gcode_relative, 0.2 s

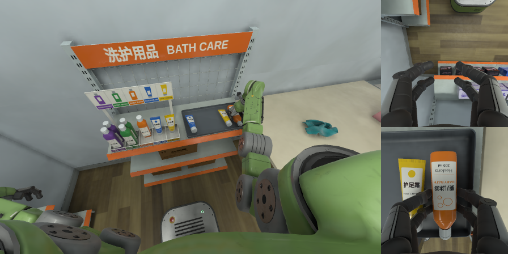R 599 -432 27, 20 0 -98, 0 -100 0, 42, tips 18 -29 146, 18 29 146, -18 29 146, -18 -29 146. L 286 595 76, 0 0 -100, -100 0 0, 42, tips 19 29 146, 18 -29 147, -18 -29 146, -18 29 147. Base. Camera 106 -15 665, 58 -13 -80, -21 -98 0

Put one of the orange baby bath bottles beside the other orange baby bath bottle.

T1 G91 G1 X-0.3 Y-0.8 Z16.2 A0.0 B0.0 C0.0 S27.0
